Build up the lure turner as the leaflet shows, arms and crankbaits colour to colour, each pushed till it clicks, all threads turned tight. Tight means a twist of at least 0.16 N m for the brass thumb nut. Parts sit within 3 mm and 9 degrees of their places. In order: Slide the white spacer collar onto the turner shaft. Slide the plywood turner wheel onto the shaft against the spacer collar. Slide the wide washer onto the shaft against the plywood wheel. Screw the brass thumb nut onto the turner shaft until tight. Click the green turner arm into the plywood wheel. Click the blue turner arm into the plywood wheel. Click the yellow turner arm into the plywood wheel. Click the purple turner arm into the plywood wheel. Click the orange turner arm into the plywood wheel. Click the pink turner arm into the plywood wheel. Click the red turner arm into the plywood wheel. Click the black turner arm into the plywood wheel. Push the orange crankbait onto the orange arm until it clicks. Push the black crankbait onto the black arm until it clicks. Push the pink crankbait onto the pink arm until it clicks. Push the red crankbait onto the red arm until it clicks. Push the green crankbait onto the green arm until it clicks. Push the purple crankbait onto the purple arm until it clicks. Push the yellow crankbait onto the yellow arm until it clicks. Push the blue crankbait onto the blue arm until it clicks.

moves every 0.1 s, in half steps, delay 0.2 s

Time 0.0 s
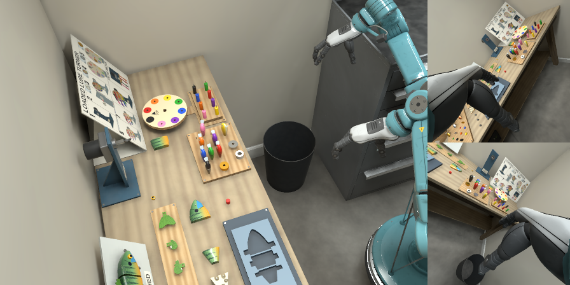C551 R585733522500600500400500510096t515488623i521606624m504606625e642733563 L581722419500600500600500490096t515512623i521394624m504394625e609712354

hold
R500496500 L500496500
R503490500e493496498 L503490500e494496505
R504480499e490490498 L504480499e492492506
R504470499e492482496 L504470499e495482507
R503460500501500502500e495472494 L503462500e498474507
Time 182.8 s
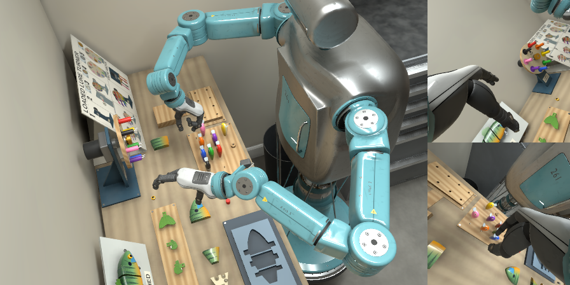C551 R464757477481598492596520520013t515527624i515568625m506543574e471706539 L463727398450586510583551480096t515512623i521394624m504394625e567707346

R524544514511488478500e501518482
R520538509509490485500e500506484
R515530506504494492500e501504492
R510518502502498496500
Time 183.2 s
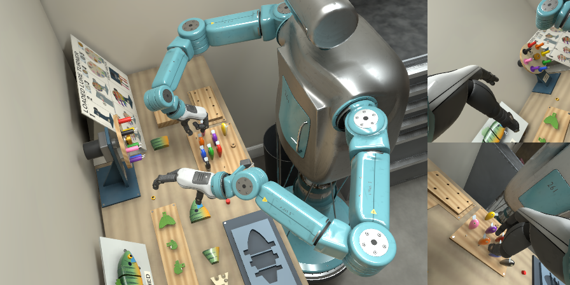C551 R470766480498600499595502530013t515527624i515568625m506543574e471710535 L463727398450586510583551480096t515512623i521394624m504394625e567707345

R505510503500500497500
hold
hold
hold
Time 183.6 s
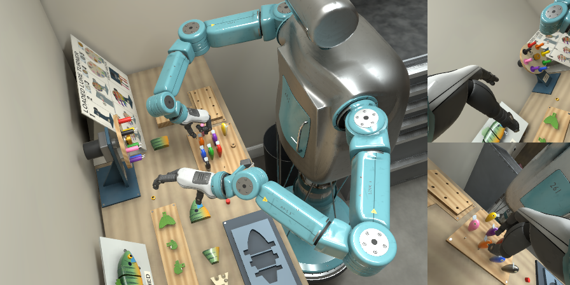C551 R471768481500600500595500531013t515527624i515568625m506543574e471711535 L463727398450586510583551480096t515512623i521394624m504394625e567706346

R500514500501498502500
R502528499501496502500
R503536500
R500534500
R500528500
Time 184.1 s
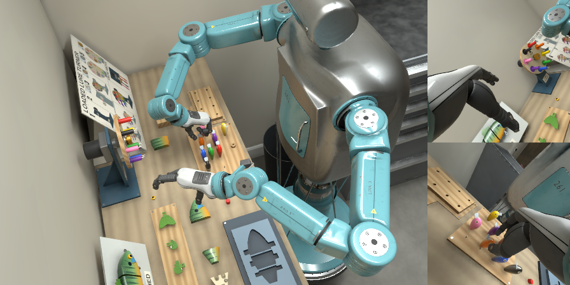C551 R471773481500600500594500533013t515527624i515568625m506543574e472714534 L463727398450586510583551480096t515512623i521394624m504394625e567706346

R502522499
R500512500
hold
hold
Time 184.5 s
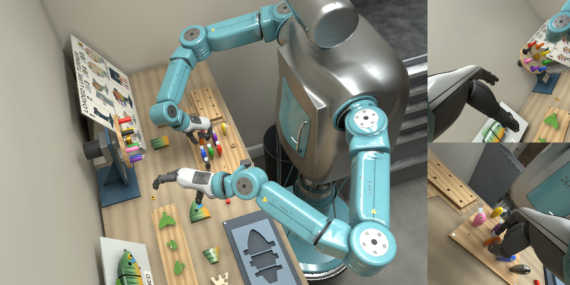C551 R471777481500600500594500533013t515527624i515568625m506543574e472716533 L463727398450586510583551480096t515512623i521394624m504394625e567706346

Rt500502500i500497500
Rt500504500i500495500
Ri500495500
Rt499504500i500494500
Rt500503500i501494500
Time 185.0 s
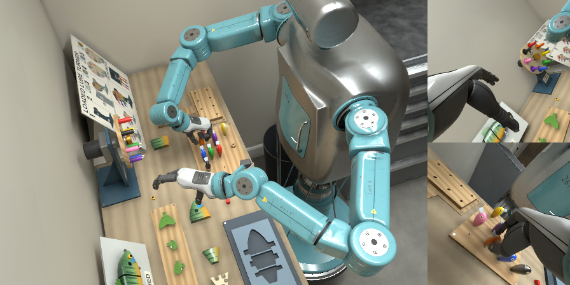C551 R471777481500600500594500533008t515530624i515564626m506543574e472716533 L463727398450586510583551480096t515512623i521394624m504394625e567706346

Rt500501500i501496500
Rt501504499i501495498
Rt501510497i501490496m500500497
R500498500t502515495i502487495
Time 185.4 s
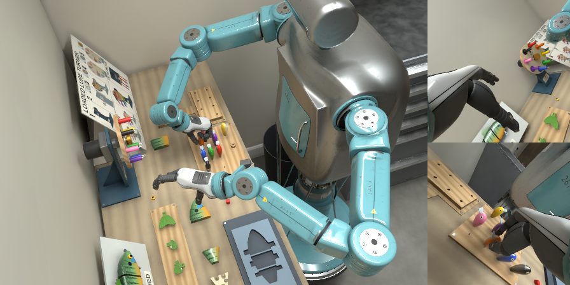C551 R471777481500600500594500533006t515531624i516560626m506543574e472716533 L463727398450586510583551480096t515512623i521394624m504394625e567706346

R500484500m500500497
R496466498i502487496m500500497
R479450494496508508500m500500497e493468508
R462440487491518515500m500500497e492458512
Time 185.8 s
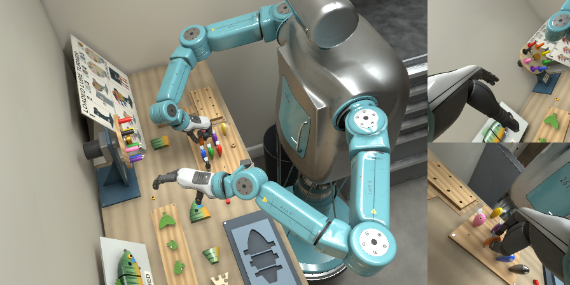C551 R471774481499600500594500533004t515532624i516560625m507544571e472715533 L463727398450586510583551480096t515512623i521394624m504394625e567706346

R443428484488528523500e494452521
R432422480484534528500t501513496i502486495m500500497e495452519
R435426483480538532500e498456532
R447438489475538533500
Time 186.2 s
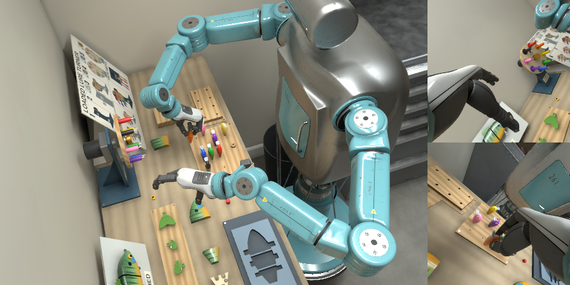C551 R460760477484598494597517515004t515533624i516560626m507544567e471705537 L463727398450586510583551480096t515512623i521394624m504394625e567707345

R463454496471538531500m500500497
R477466500468536531500
R487476506467536532500
R493482508466536531500m500501499
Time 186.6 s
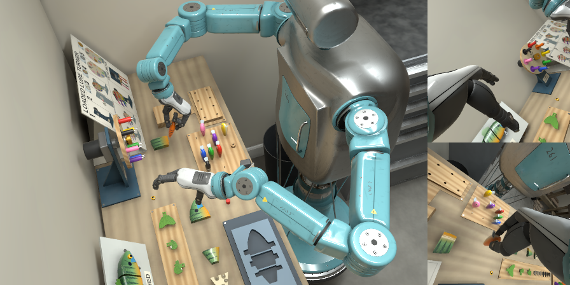C551 R450749476459589483591539483004t515532624i516560625m507544564e472701550 L463727398450586511583551480096t515512623i521394624m504394625e567707345

R496486508463534527500
R499488508463532527500
R499490508460530527500
R498488510457526527500
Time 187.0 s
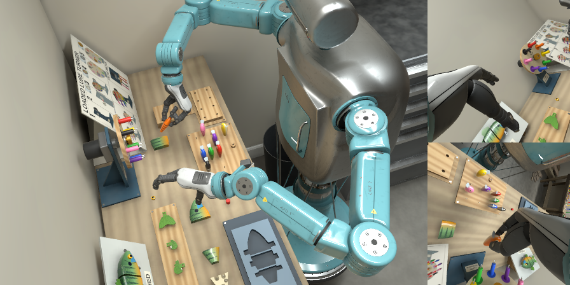C551 R448745477436573476572548450005t515532624i516560625m507545563e477703566 L463727398450586511583551480096t515512623i521394624m504394625e567707345

R498490510455524527500
R498490510455522527500
R496490508452520526500
R496490508452518526500
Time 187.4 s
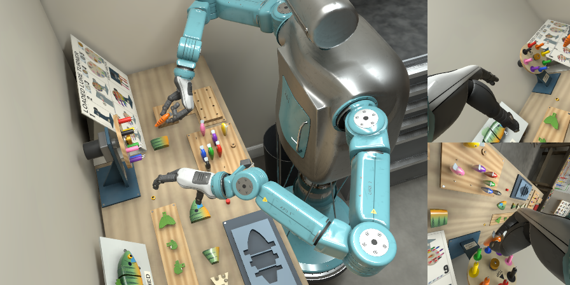C551 R447742479419550470552540425005t515532624i516560625m507545563e486708579 L463727398450586511583551480096t515512623i521394624m504394625e567707345

R495490507453514525500
R494490505455512524500
R488492504459512523500
R484494500464510522500
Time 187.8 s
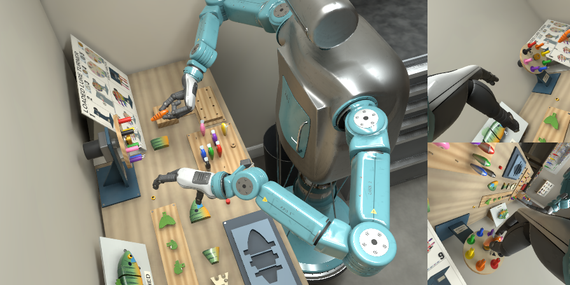C551 R446739480409524467538519409005t515532624i516560625m507545563e495719587 L463727398450586511583551480096t515512623i521394624m504394625e567707345

R477496498468508518500
R472498497474506513500
R469498494482504509500
R471500493488504507500
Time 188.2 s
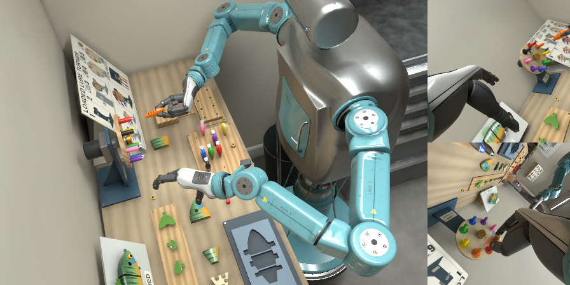C551 R441737480405505469531501405005t515532624i516560625m507545563e501733586 L463727398450586510583551480096t515512623i521394624m504394625e567707345

R479500494
R489500496
hold
hold
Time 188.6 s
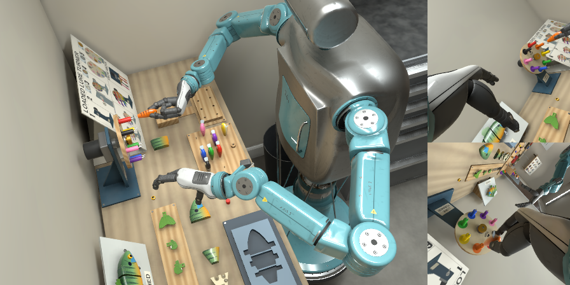C551 R437737478404501471529497404005t515532624i516560625m507545563e501738583 L463727398450586510583551480096t515512623i521394624m504394625e567707345

R500502500498500501500
hold
hold
hold
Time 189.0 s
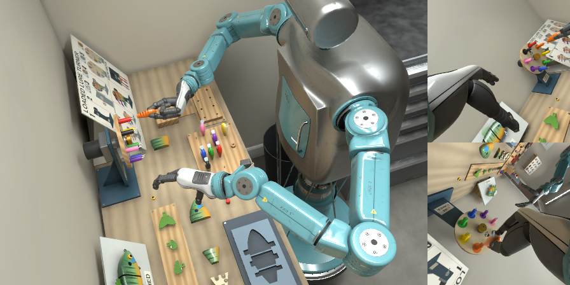C551 R437737478404500471529497405005t515532624i516560625m507545563e502739582 L463727398450586510583551480096t515512623i521394624m504394625e567707346

R500498500497500500500
R499500498492500499500
R497500497486500499500
R496502495483500498500
R495502497486500499500
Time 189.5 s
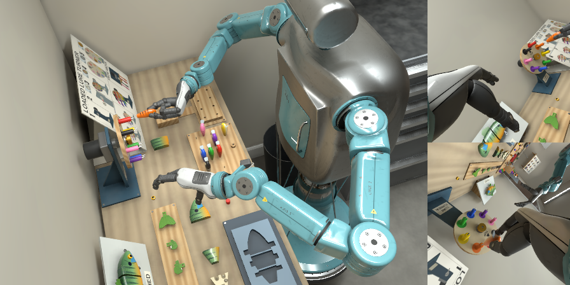C551 R437737478404499471529493405005t515532624i516560625m507545563e504742581 L463727398450586510583551480096t515512623i521394624m504394625e567707346

R493502498
R493498498
R490498498
R490500498
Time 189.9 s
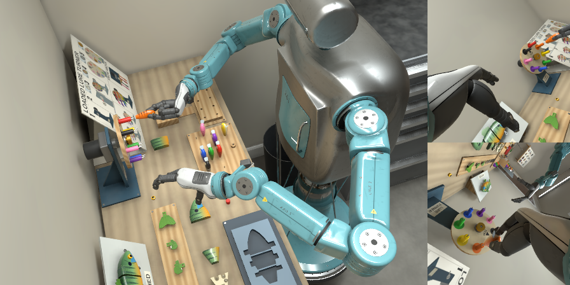C551 R435737477404498470530485406005t515532624i516560625m507545563e506746579 L463727398450586510583551480096t515512623i521394624m504394625e567707346

R490500498
R493500498
hold
Rt502513496
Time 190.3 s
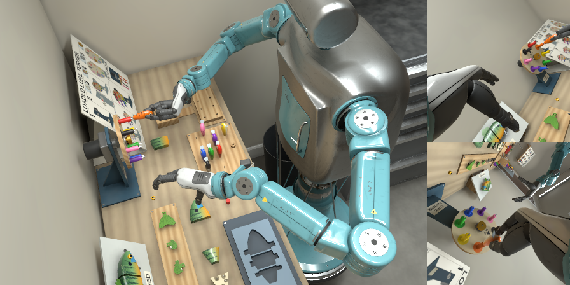C551 R434737477404498471529485406005t515532624i516560625m507545563e505746578 L463727398450586510583551480096t515512623i521394624m504394625e567707346

hold
hold
R496500498t503521492i504479491
R490500498t504529488i506471486
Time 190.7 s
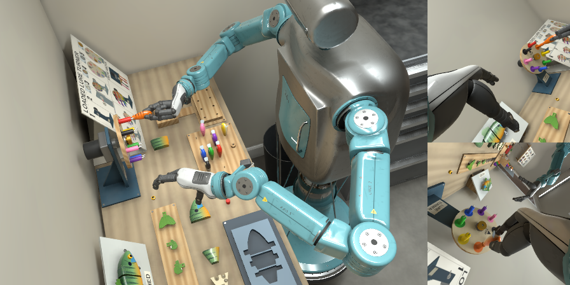C551 R433737477404498471529485406005t516532624i516560625m507545563e504746578 L463727398450586510583551480096t515512623i521394624m504394625e567707346

R489500496t504530487i506471485
R490500498t504530487i505470485
R486500499
R483502498
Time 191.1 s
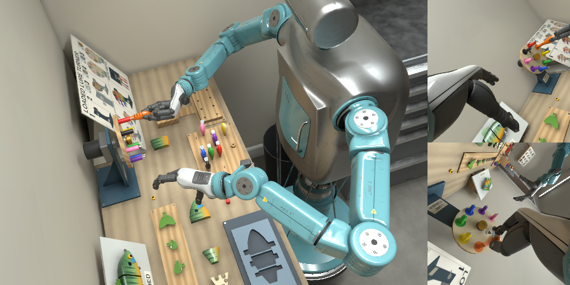C551 R432737477404498471530485406004t516533624i516559625m507545563e504746577 L463727398450586510583551480096t515512623i521394624m504394625e567707346

R480502498
R477502498
hold
R479504496
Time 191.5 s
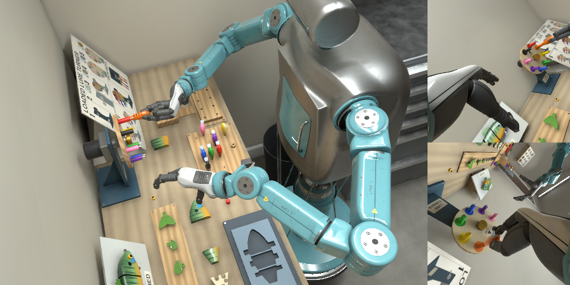C551 R432736477405497470530485406004t515533624i517559625m507545563e503746577 L464727398449586510583552480096t515512623i521394624m504394625e567707346

hold
hold
R492504499t502516495i502484494
R503504500t501500500i500499500
R506502501t500499500i500501500
